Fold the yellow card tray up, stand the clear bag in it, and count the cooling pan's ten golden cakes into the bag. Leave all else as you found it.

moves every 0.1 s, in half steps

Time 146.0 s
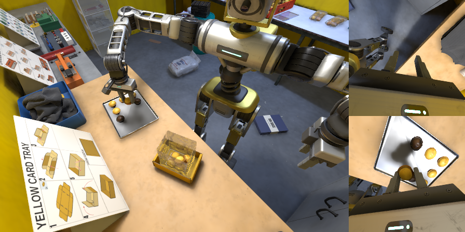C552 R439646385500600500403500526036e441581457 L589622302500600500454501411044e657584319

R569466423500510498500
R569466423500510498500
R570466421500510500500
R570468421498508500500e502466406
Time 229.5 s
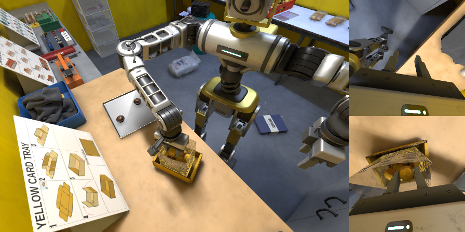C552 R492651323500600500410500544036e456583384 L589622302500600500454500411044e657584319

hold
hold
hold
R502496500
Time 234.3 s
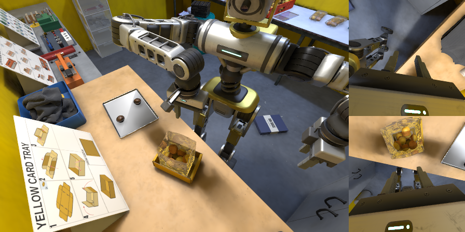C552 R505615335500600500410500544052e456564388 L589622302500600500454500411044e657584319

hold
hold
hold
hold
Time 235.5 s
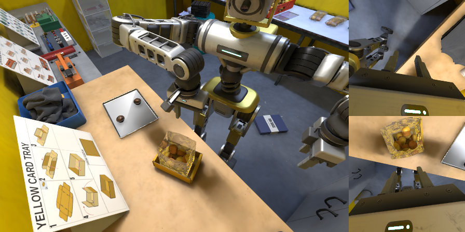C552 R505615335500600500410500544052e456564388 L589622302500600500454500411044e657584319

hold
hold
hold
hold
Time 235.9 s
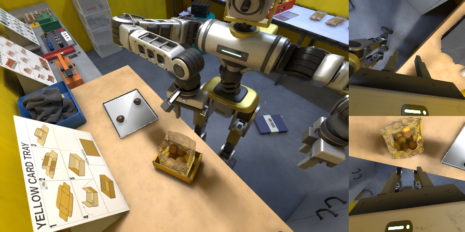C552 R505615335500600500410500544052e456564388 L589622302500600500454500411044e657584319

hold
hold
hold
hold
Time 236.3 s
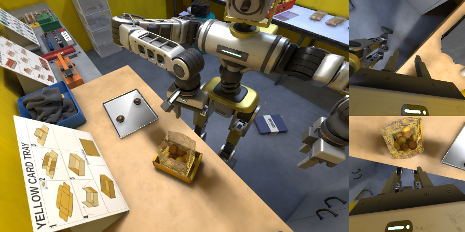C552 R505615335500600500410500544052e456564388 L589622302500600500454500411044e657584319

hold
hold
hold
hold
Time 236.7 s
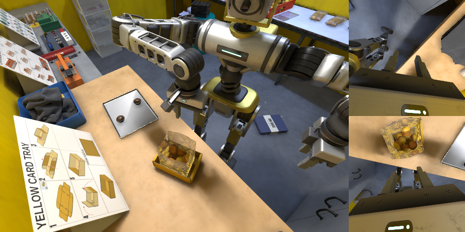C552 R505615335500600500410500544052e456564388 L589622302500600500454500411044e657584319

hold
hold
hold
hold
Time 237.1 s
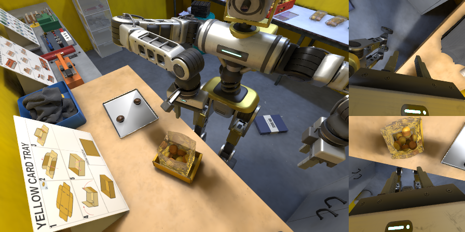C552 R505615335500600500410500544052e456564388 L589622302500600500454500411044e657584319

hold
hold
hold
hold
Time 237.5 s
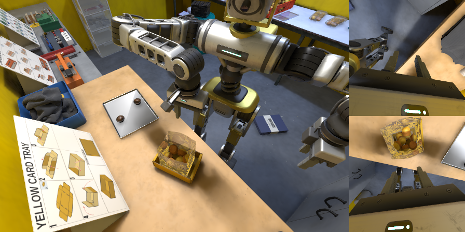C552 R505615335500600500410500544052e456564388 L589622302500600500454500411044e657584319

hold
hold
hold
hold
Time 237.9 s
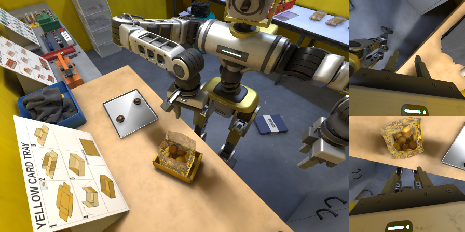C552 R505615335500600500410500544052e456564388 L589622302500600500454500411044e657584319

hold
hold
hold
hold
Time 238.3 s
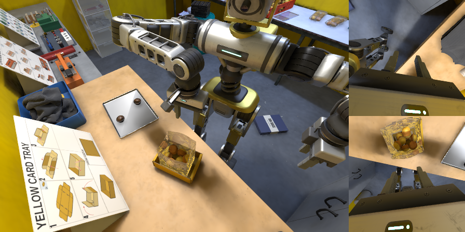C552 R505615335500600500410500544052e456564388 L589622302500600500454500411044e657584319

hold
hold
hold
hold
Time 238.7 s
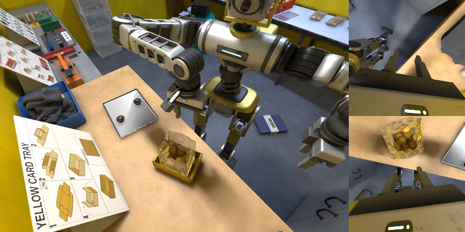C552 R505615335500600500410500544052e456564388 L589622302500600500454500411044e657584319

hold
hold
hold
hold
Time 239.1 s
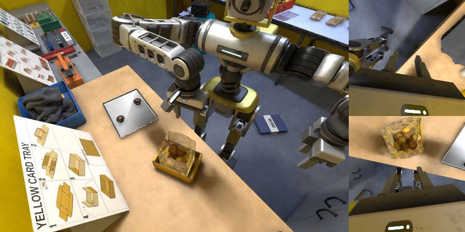C552 R505615335500600500410500544052e456564388 L589622302500600500454500411044e657584319

hold
hold
hold
hold
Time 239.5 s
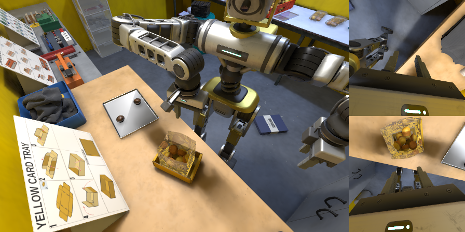C552 R505615335500600500410500544052e456564388 L589622302500600500454500411044e657584319

hold
hold
hold
hold
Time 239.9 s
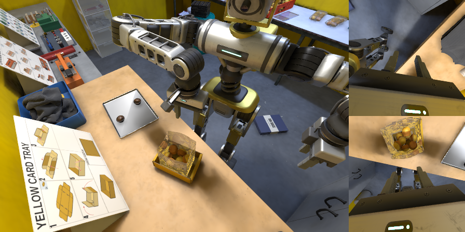C552 R505615335500600500410500544052e456564388 L589622302500600500454500411044e657584319

hold
hold
hold
hold
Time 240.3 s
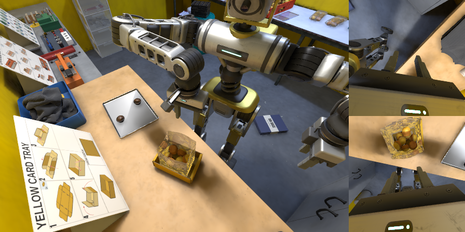C552 R505615335500600500410500544052e456564388 L589622302500600500454500411044e657584319

hold
hold
hold
hold
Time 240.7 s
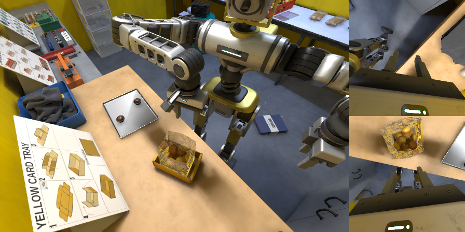C552 R505615335500600500410500544052e456564388 L589622302500600500454500411044e657584319

hold
hold
hold
hold
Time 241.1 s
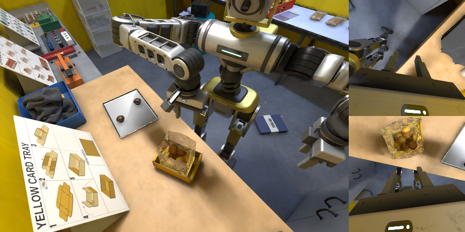C552 R505615335500600500410500544052e456564388 L589622302500600500454500411044e657584319

hold
hold
hold
hold
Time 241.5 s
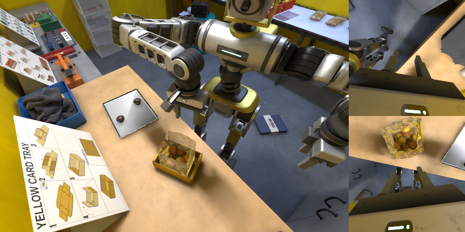C552 R505615335500600500410500544052e456564388 L589622302500600500454500411044e657584319

hold
hold
hold
hold
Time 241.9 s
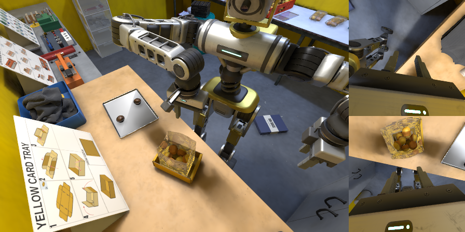C552 R505615335500600500410500544052e456564388 L589622302500600500454500411044e657584319

hold
hold
hold
hold
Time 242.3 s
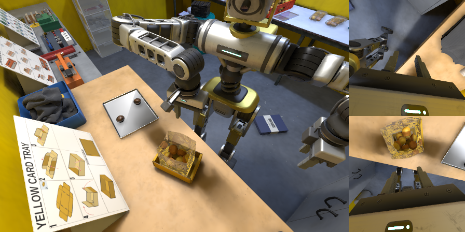C552 R505615335500600500410500544052e456564388 L589622302500600500454500411044e657584319

hold
hold
hold
hold
